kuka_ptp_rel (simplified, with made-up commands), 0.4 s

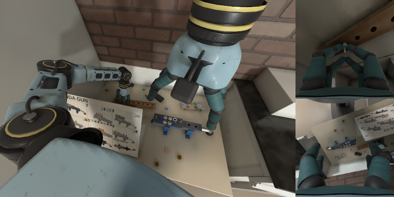R joints 137 11 -85 100 138 -94 3, 264 42 1315, 0 0 -100, 0 100 0, 112, tips 19 -66 131, 19 66 131, -19 66 131, -19 -66 131. L joints 73 65 -102 85 -93 78 -82, 403 414 888, -27 7 -96, -23 -97 0, 8, tips 19 12 130, 19 -12 130, -19 -4 131, -19 8 131. Torso joints 806. Base. Camera 117 40 1498, 52 30 -80, 50 -86 0

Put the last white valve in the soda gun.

R: PTP_REL {A1 0.04, A2 0.04, A3 0.04, A4 0.10, A5 0.03, A6 0.03, A7 0.07}
L: PTP_REL {A1 2.02, A2 2.30, A3 0.95, A4 3.35, A5 0.09, A6 2.50, A7 -0.31}
L: GRIP(0.0)
L: SET_thumb({thumb_x 0.0, thumb_y 2.1, thumb_z 1.5})
L: SET_index({index_x 0.0, index_y -1.4, index_z 0.9})
L: SET_middle({middle_x 0.0, middle_y -2.9, middle_z 1.2})
L: SET_ring({ring_x 0.0, ring_y 2.7, ring_z 2.2})
